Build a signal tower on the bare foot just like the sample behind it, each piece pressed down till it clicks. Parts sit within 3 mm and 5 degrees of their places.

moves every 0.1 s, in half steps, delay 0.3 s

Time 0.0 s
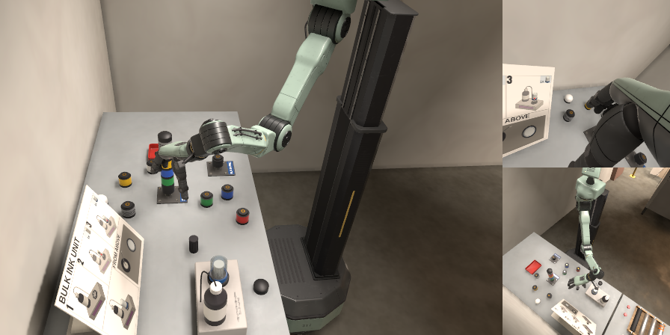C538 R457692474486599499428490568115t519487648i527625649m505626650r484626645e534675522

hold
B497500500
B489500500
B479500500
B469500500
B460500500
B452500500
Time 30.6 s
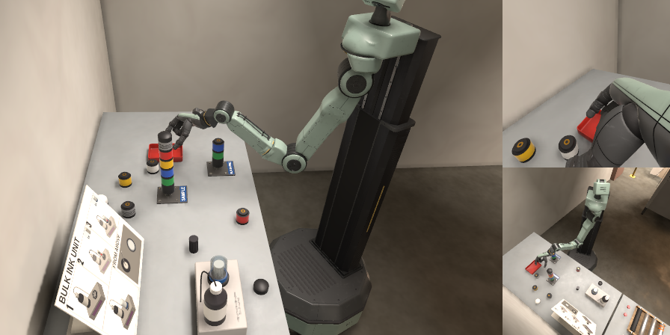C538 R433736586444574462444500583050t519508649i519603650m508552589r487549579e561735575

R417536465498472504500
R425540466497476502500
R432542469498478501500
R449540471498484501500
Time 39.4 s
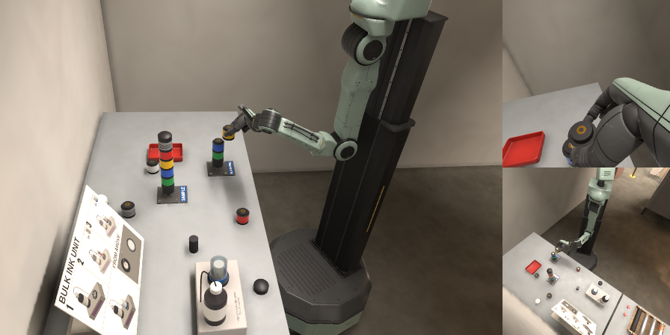C538 R500718590433571522531500595027t519523649i520585650m508554575r487551567e608714571

R500500500499500498500
hold
hold
R484504505
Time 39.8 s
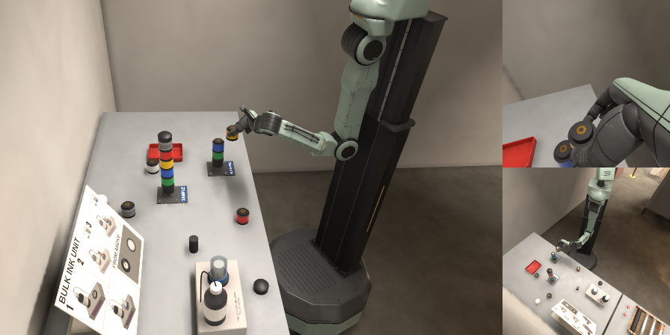C538 R501718590434571524533499594027t519523649i520585650m508554575r487551567e607714571

R466508511498500501500
R456510515
R455512516
R460514513
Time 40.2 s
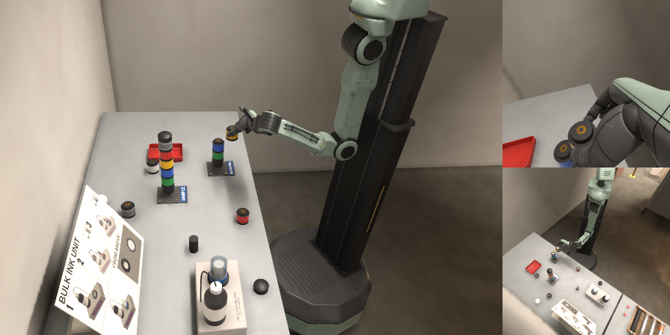C538 R498719591434571523533500594027t519523649i520585650m508554575r487551567e605714570

R470516510
R480516507
R488514504
R496512501
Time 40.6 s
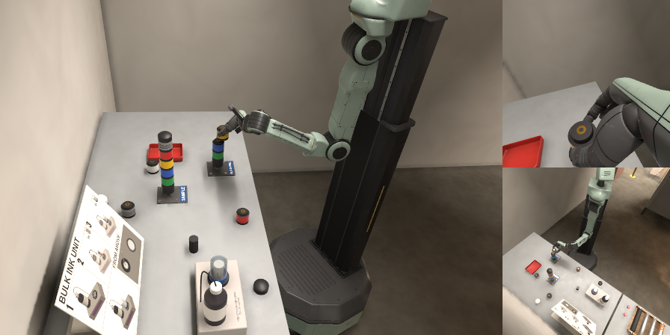C538 R489722594434571523533500594027t519523649i520585650m508554575r487551567e598714568

R500514500
R500514500
R500514500
R502518499
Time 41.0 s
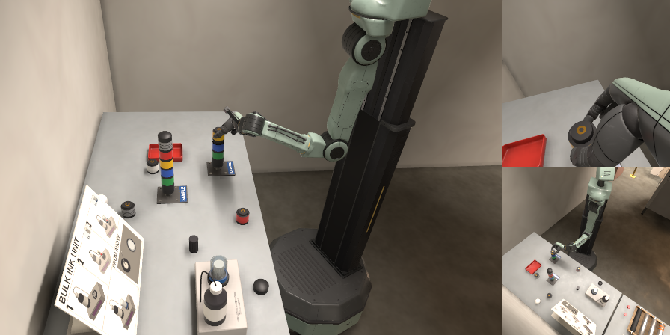C538 R487725595434571523533500594027t519523649i520585650m508554575r487551567e598714568

R502524499500500500500
R500528500
R500530500
hold
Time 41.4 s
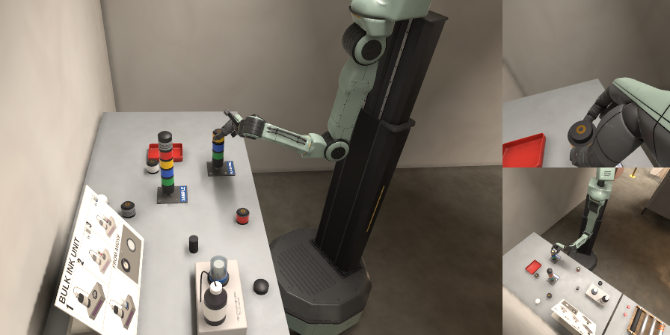C538 R487727595433570523533500594027t521523649i520585650m508554575r487551567e599714568

hold
R499512498
R499502498
R499496498
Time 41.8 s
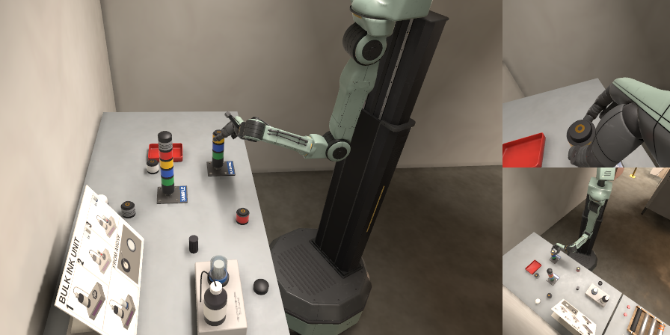C538 R487729595432570524533500594027t523523649i521585650m508554575r487551567e600714568

R500490500
hold
R502492499t502527494
hold
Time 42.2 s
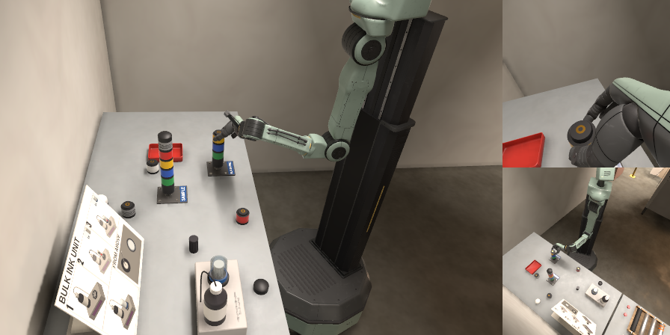C538 R487728595433571523533500594027t521523649i520585650m508554575r487551567e599714568

hold
R502498499t503520496i503481496
R502500499t501507499i501493499
R502502499t500499500i500501500
R504498499
